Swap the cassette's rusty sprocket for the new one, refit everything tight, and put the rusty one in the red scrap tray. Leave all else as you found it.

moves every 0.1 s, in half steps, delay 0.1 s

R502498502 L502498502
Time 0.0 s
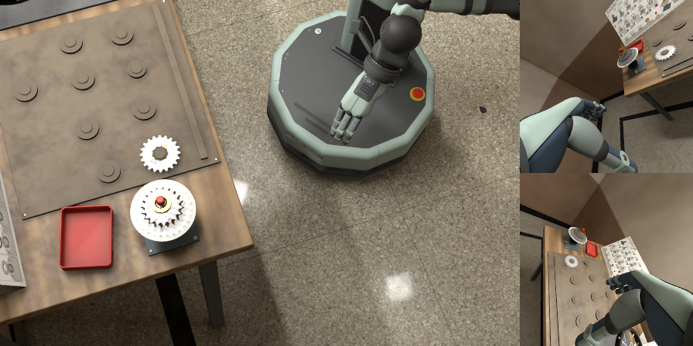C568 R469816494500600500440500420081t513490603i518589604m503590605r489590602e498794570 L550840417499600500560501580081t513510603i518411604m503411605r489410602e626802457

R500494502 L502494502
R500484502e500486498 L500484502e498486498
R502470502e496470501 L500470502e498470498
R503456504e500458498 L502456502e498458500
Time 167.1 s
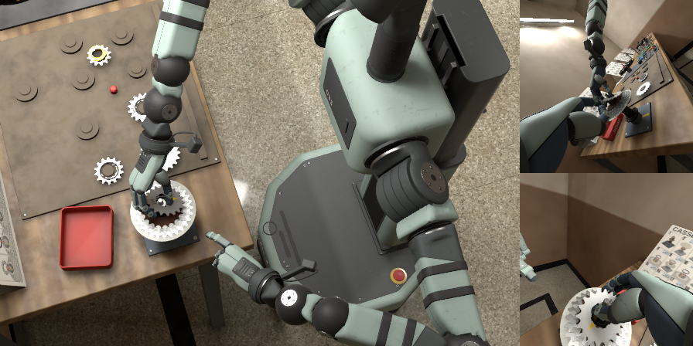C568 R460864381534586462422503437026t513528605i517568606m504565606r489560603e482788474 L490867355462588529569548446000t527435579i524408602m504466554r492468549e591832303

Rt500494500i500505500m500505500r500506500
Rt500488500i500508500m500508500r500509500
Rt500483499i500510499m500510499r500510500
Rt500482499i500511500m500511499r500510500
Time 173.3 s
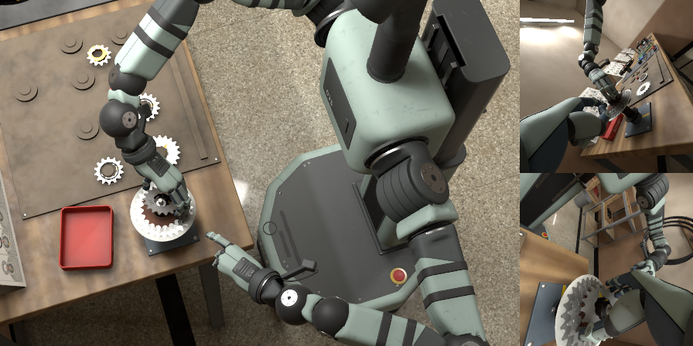C568 R461867386487595472587497451075t513497604i517587605m503582605r489580602e482792459 L490867354462588529569548446000t527435579i524408602m504466554r492468549e591832303

Rt500505501i500497501m500498500
hold
Rt499506501i500497501m500496500r500498501
hold
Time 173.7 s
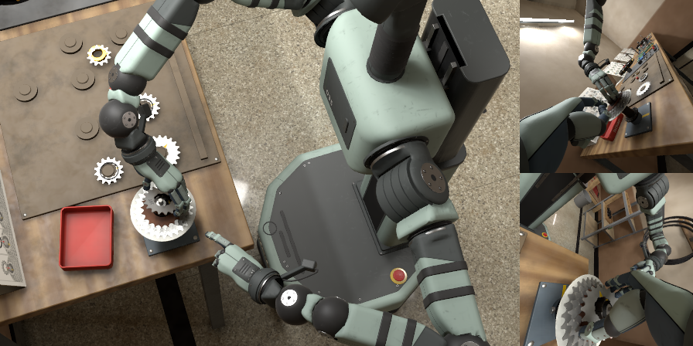C568 R461868386487595472587497451072t513499605i517584606m503582605r489580602e482792459 L490867355462588529569548446000t527435579i524408602m504466554r492468549e591832303

hold
hold
Rt500503500
hold
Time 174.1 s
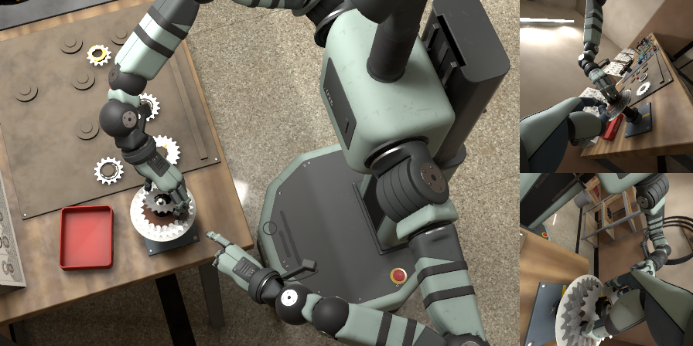C568 R461867386487595472587497451067t513502605i517583606m503579605r489578603e482792459 L490867355462588529569548446000t527435579i524408602m504466554r492468549e591832303

hold
Rt500503500
hold
Ri500498500m500499500
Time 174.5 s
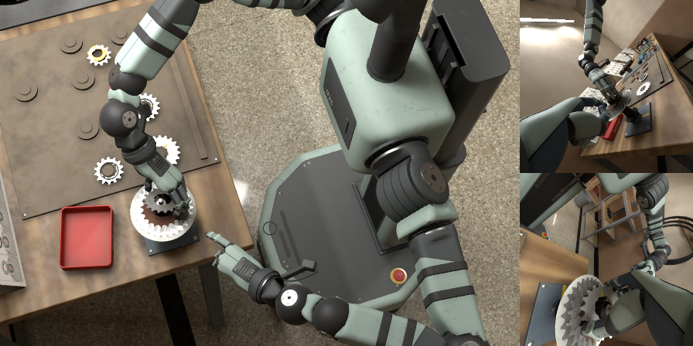C568 R461867386487595472587497451065t513503605i517583606m503579605r489578603e482792459 L490867355462588529569548446000t527435579i524408602m504466554r492468549e591832303

hold
Rt500502500
Rt500503500i500499500m500498500
Ri500498500
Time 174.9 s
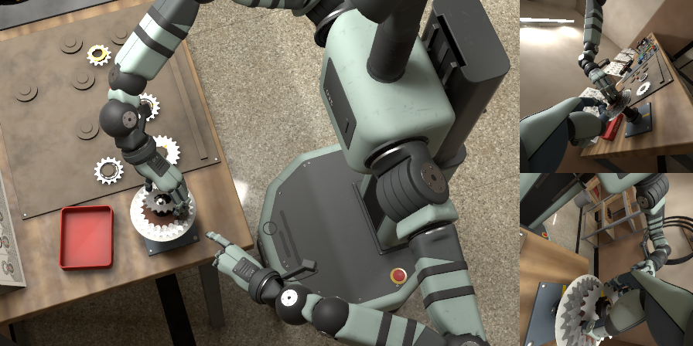C568 R461867386487595472587497451063t513504605i517581606m504578605r489578603e482792459 L490867355462588529569548446000t527435579i524408602m504466554r492468549e591832303

hold
Rt500503500i500498500m500498500
Ri500498500
Rt500503500
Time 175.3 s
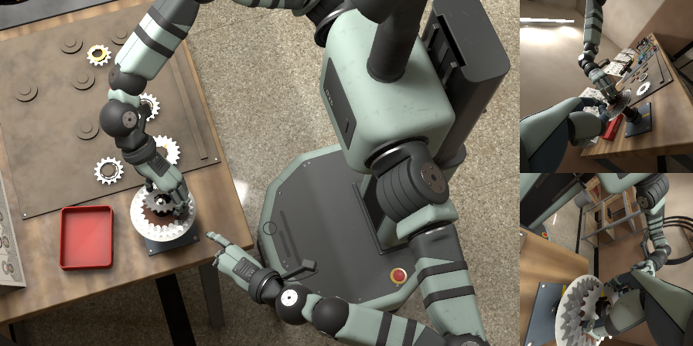C568 R461867386487595472587497451059t513506605i517580606m504576605r489578603e482792459 L490867355462588529569548446000t527435579i524408602m504466554r492468549e591832303

Rt500503500i500498500m500499500
Rt500503500i500498500m500498500
Rm500499500r500501500
Rt499498500i500501500m500502500r500503500
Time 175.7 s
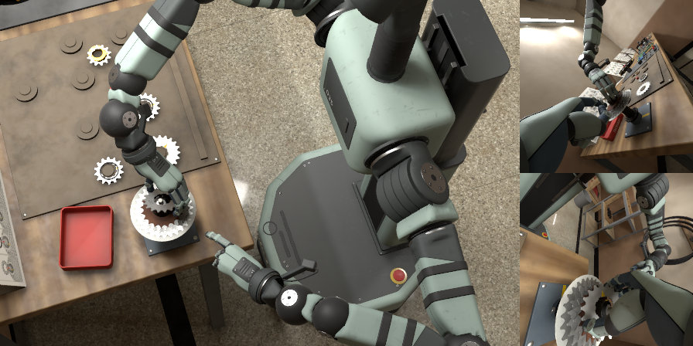C568 R461867386487595472587497451056t513507605i517578606m504574605r489578603e482792459 L490867355462588529569548446000t527435579i524408602m504466554r492468549e591832303

Rt499490500i500506500m500509500r500507500
Rt499485499i500508499m500513500r500509499
Rt500487499i500507499
hold
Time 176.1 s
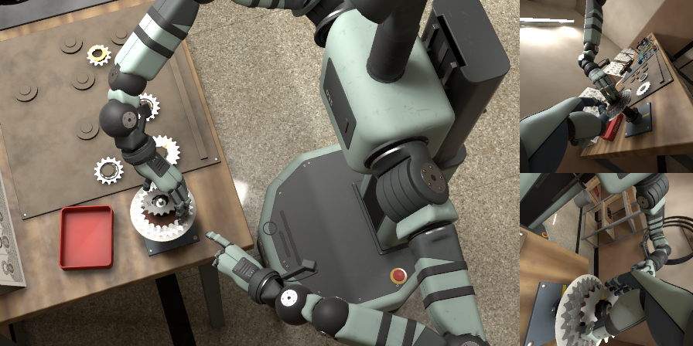C568 R461868386487595472587497451079t512494604i518586605m503586605r489587602e482792459 L490867355462588529569548446000t527435579i524408602m504466554r492468549e591832303

hold
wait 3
R503484508
R506470511500498500500
R504474510500492500500
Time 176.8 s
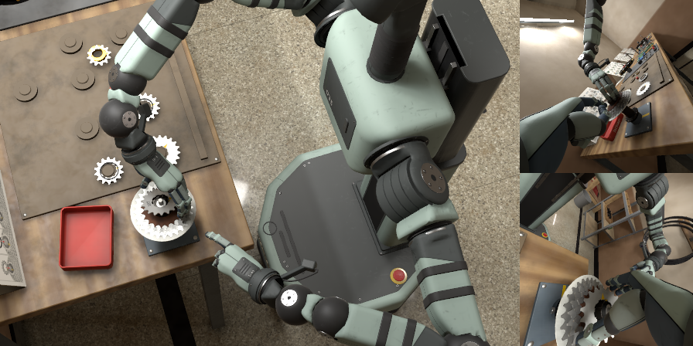C568 R461865386487595472587497451081t513491604i518588605m504587605r489588602e483790461 L490867354462588529569548446000t527435579i524408602m504466554r492468549e591832303

R499486506500484498500
R494494503500476498500
R492498501502468498500
R492498501501464496500
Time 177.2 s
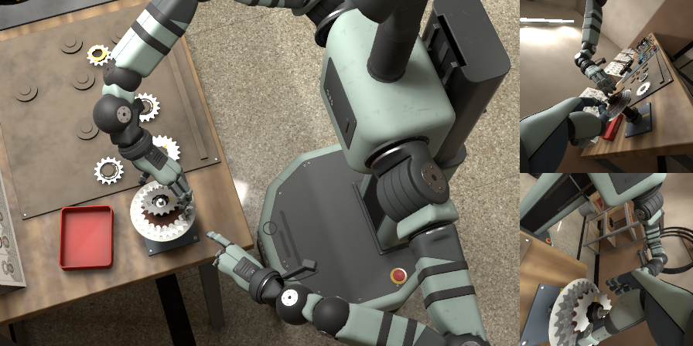C568 R461863387491595471592497462081t513491604i518588605m504587605r489588602e481793460 L491867355462588529569548446000t527435579i524408602m504466554r492468549e591832303

R492498501499464496500
R492500501500464498500
R494500501502466498500
R496502501502472498500
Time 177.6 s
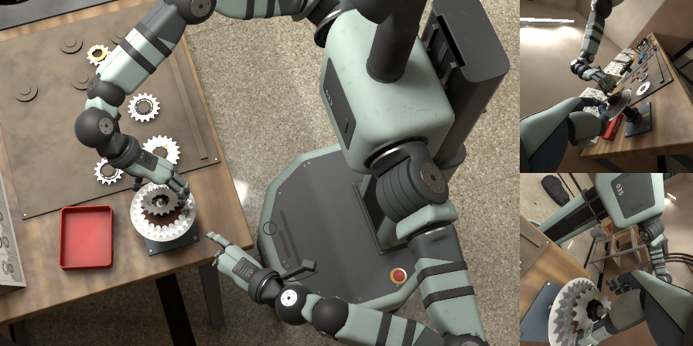C568 R459863387503596471599494492081t513491604i518588605m504587605r489588602e476807453 L490867355462588529569548446000t527435579i524408602m504466554r492468549e591832303

R498506500500480498500
R500512500
R504520497
R504518497
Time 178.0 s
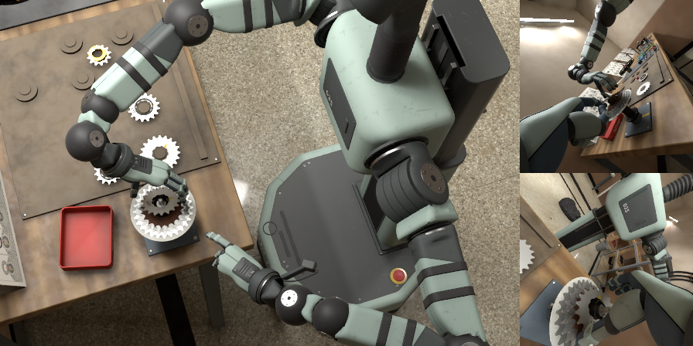C568 R458865386508596472600493504081t513491604i518588605m504587605r489588602e476813450 L490867354462588529569548446000t527435579i524408602m504466554r492468549e591832303

R504512499
R502506502
hold
hold
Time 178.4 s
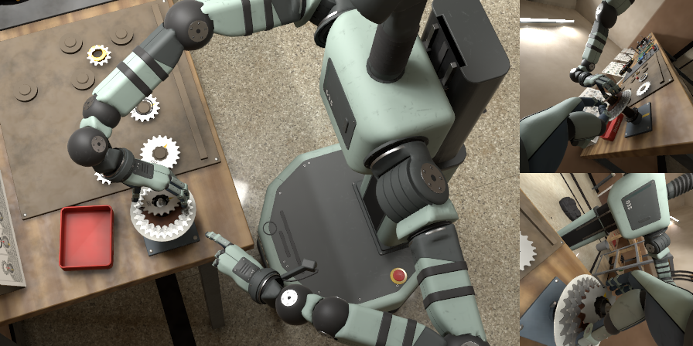C568 R458867385508596472600493504081t513491604i518588605m504587605r489588602e476814449 L490867354462588529569548446000t527435579i524408602m504466554r492468549e591832303

hold
R504498501
R506498501
hold
hold
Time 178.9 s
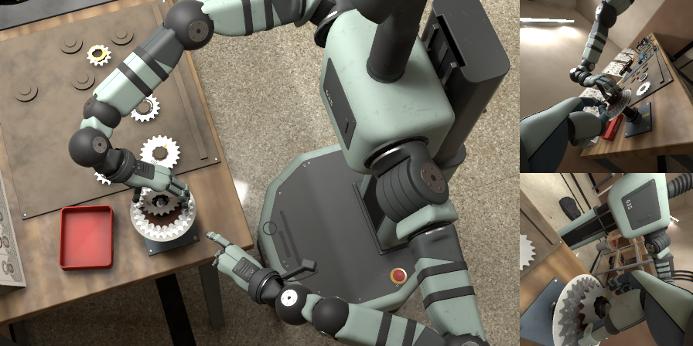C568 R459867385508596472600493503081t513491604i518588605m504587605r489588602e476814449 L490867355462588529569548446000t527435579i524408602m504466554r492468549e591832303

hold
Rt500506501i500497501m500496500r500495500
Rt500507501i500495501m500495500r500494500
Rm500495500r500494500
Rt500504500i500497500m500495500r500494500
Rt500499499i500497499m500499500r500494500
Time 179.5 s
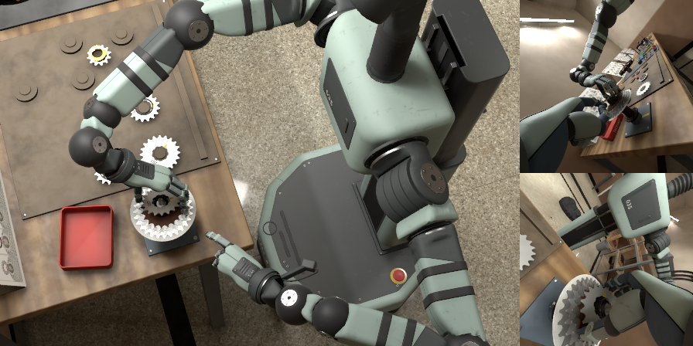C568 R459867385508596472600493503073t513497605i517582606m504583605r489581602e476814449 L490867355462588529569548446000t527435579i524408602m504466554r492468549e591832303

Rt500498500r500494500
Ri500496500r500499500
Rt499505501i500499501m500498501r500498501
Rt500510501i500498501m500497500
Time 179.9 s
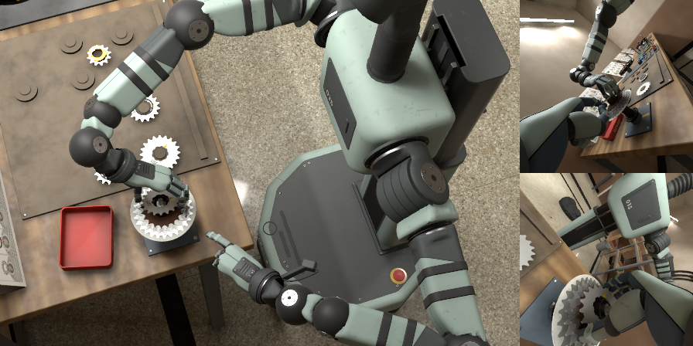C568 R459867385508596472600493503073t513496605i518580605m504582605r489578602e476814449 L491867355462588529569548446000t527435579i524408602m504466554r492468549e591832303

hold
Rt500507501i500497501r501499500
Ri500497500
hold
hold
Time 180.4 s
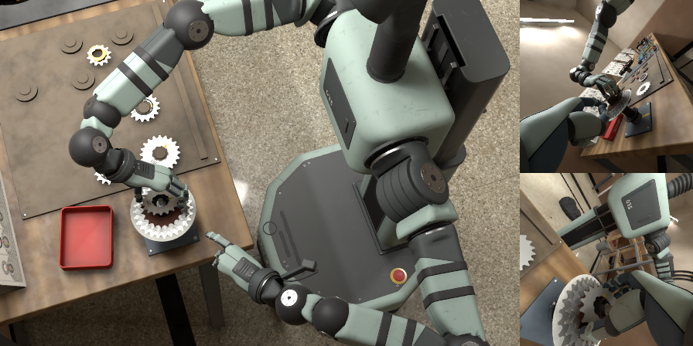C568 R459867385508596472600493503071t513498605i518580605m504582605r489578602e476814449 L490867355462588529569548446000t527435579i524408602m504466554r492468549e591832303

R503496504
R503492504
R502490502504500501500
R502492500511500502500
R504494497517498503500
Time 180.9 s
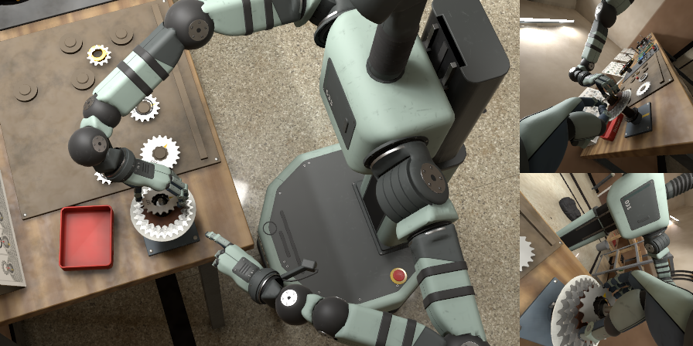C568 R458866385507596474600493503071t513498605i518580605m504582605r489578602e476813448 L490867355462588529569548446000t527435579i524408602m504466554r492468549e591832303

R503494495523498504500
R503490495527500506500
R503490495532500507500
R503490495530500507500
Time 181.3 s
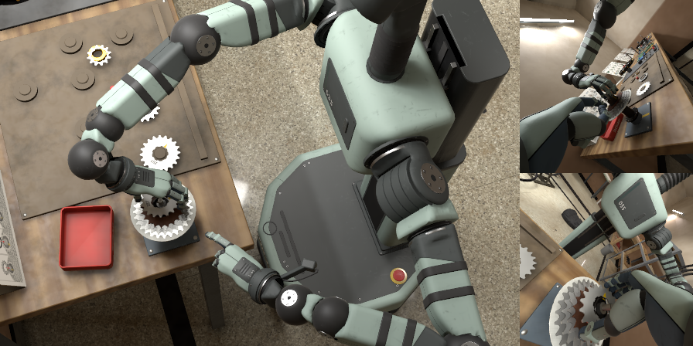C568 R458865384504600492600496503071t513498605i518580605m504582605r489578602e481817438 L490867354462588529569548446000t527435579i524408602m504466554r492468549e591832303

R504494497527500506500e541530439
R506494499519500503500e542522447
R508492499507500503500
R507494503e513502490
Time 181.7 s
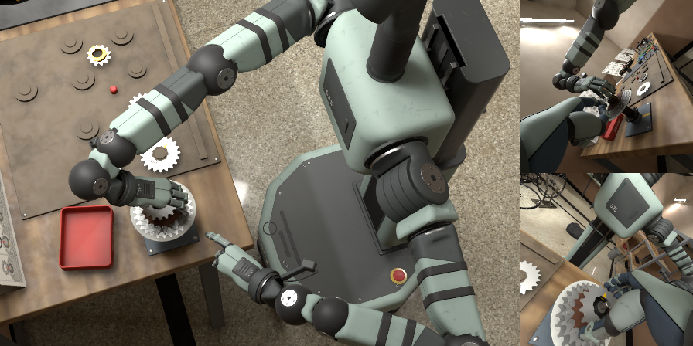C568 R459863383501600509600499502071t513498605i518580605m504582605r489578602e488821427 L490867354462588529569548446000t527435579i524408602m504466554r492468549e591831303

R503498508500502502500
hold
hold
hold
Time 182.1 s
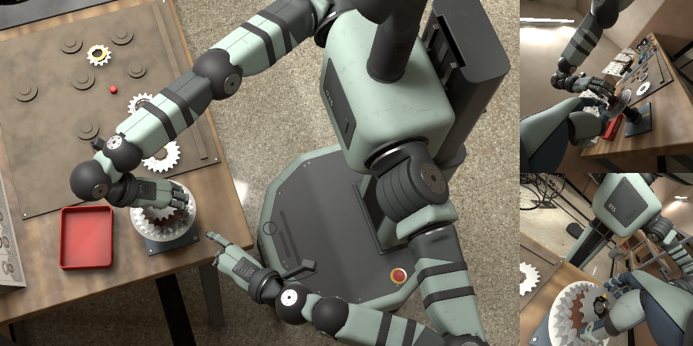C568 R458863383500600510600500502071t513498605i518580605m504582605r489578602e488820427 L490867355462588529569548446000t527435579i524408602m504466554r492468549e591832303

hold
R506478509e491492509
R504456512498502502500e485480521
R498458514498508502500e488480516
R495476517500516498500e491488509
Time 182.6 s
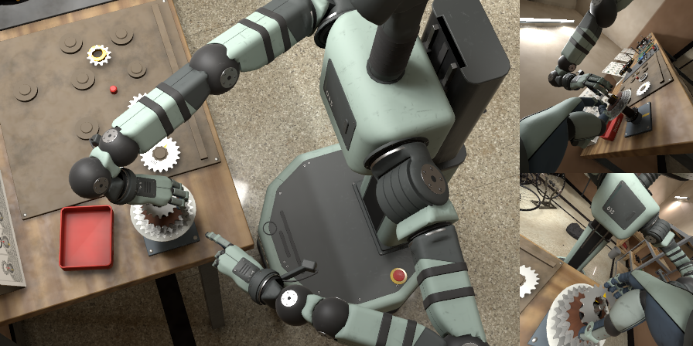C568 R458857384499600509600501500071t513498605i518580605m504582605r489578602e486816431 L490867354462588529569548446000t527435579i524408602m504466554r492468549e591832303

R491490520501526496500e487480520
R487496522499532496500
R486498525500534498500
R486498525500536498500
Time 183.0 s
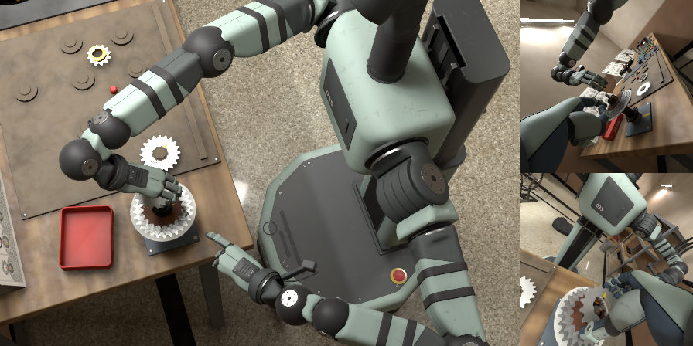C568 R455855387504600509598498480071t513498605i518580605m504582605r489578602e483809438 L490867354462588529569548446000t527435579i524408602m504466554r492468549e591832303

R484500525500536498500
R483500523500536498500
R483500523500536498500
R485498523498536498500
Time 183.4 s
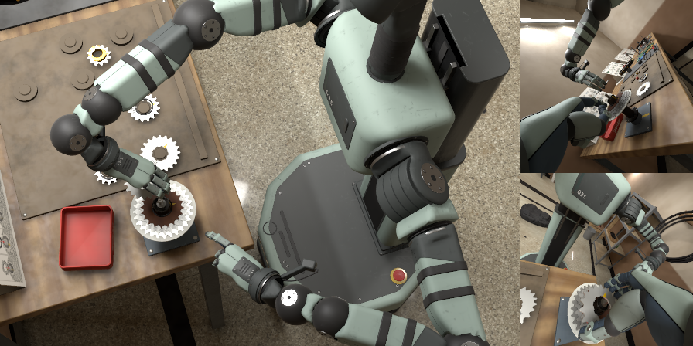C568 R451856392508599508589497454071t513498605i518580605m504582605r489578602e479804448 L490867355462588529569548446000t527435579i524408602m504466554r492468549e591832303

R483500523498536498500
R483498523500536498500
R483500523500536498500
R483500523500536498500
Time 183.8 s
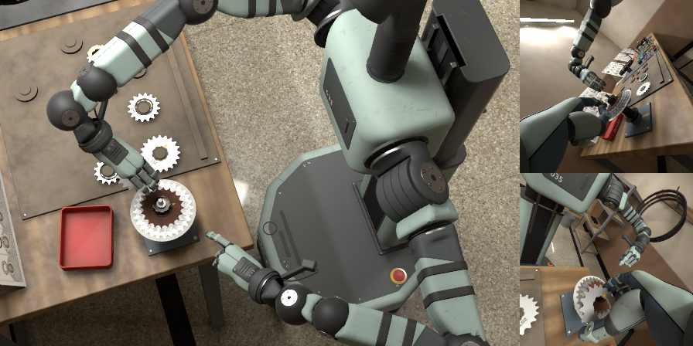C568 R448856396511599505573495431071t513498605i518580605m504582605r489578602e477801459 L490867355462588529569548446000t527435579i524408602m504466554r492468549e591832303

R483500523500536498500
R485500523500536498500
R485502523500536498500
R483502523498536498500
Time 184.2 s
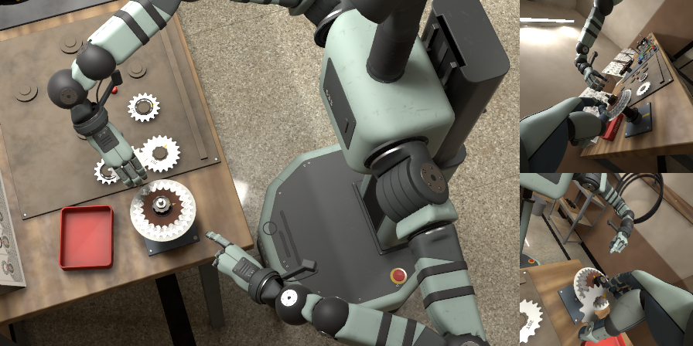C568 R444856400514599501551494414071t513498605i518580605m504582605r489578602e476799469 L490867355462588529569548446000t527435579i524408602m504466554r492468549e591832303

R483504523498536498500
R485504521500534498500
R485506521500534498500
R483508523500532498500
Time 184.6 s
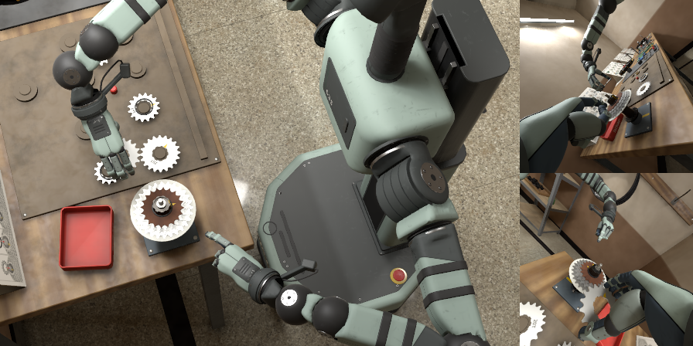C568 R440858404515599497526493404071t513498605i518580605m504582605r489578602e475799479 L490867355462588529569548446000t527435579i524408602m504466554r492468549e591832303

R469522535500520500500
R455536550
R452548552
R451554550
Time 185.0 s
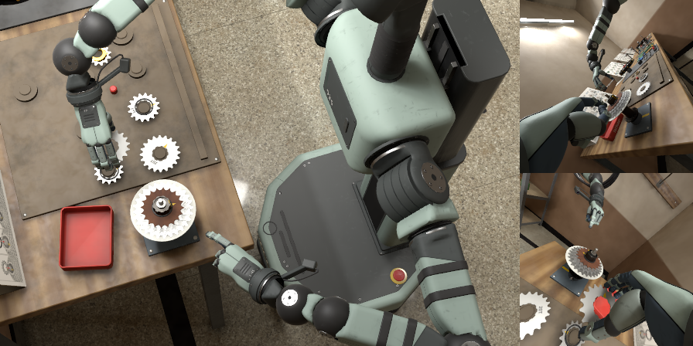C568 R432864413515599495514493401071t513498605i518580605m504582605r489578602e474804483 L490867355462588529569548446000t527435579i524408602m504466554r492468549e591832303

R455556550
R457554549
R457554547
R457552546
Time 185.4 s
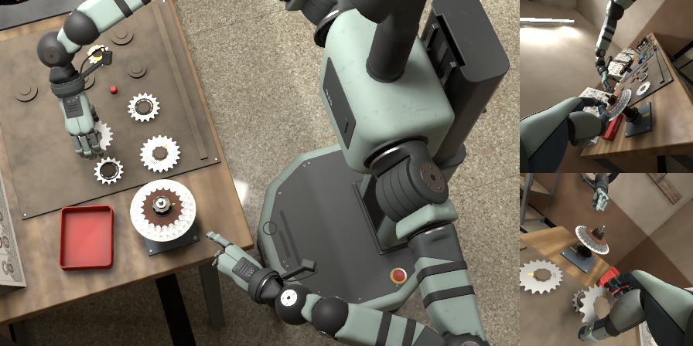C568 R421876423515599495514493401071t513498605i518580605m504582605r489578602e470814481 L490867355462588529569548446000t527435579i524408602m504466554r492468549e591832303

R464544540
R475534530
R488518516
R499504506
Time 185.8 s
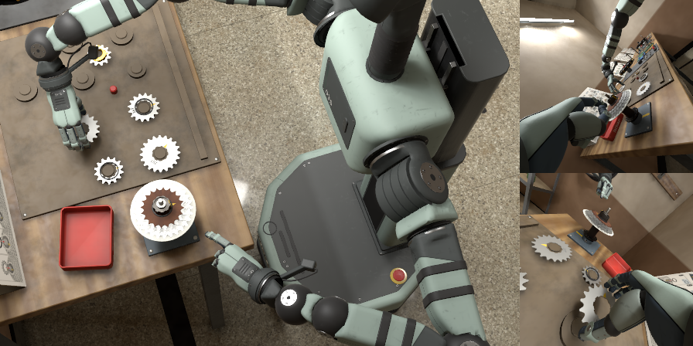C568 R414885430515599495514493401071t513498605i518580605m504582605r489578602e469822479 L490867355462588529569548446000t527435579i524408602m504466554r492468549e591832303

hold
hold
R503496504500508500500
R501492506502516500500
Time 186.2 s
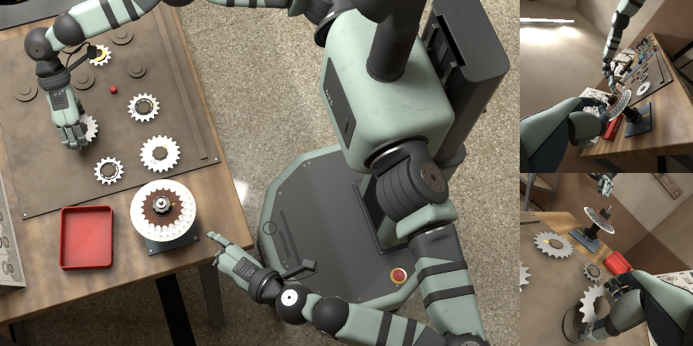C568 R414886431515599495513493401071t513498605i518580605m504582605r489578602e469822479 L490867355462588529569548446000t527435579i524408602m504466554r492468549e591832303

R503488508504520499500
R503486508504524499500
R503488508504524499500
R501490508506522501500
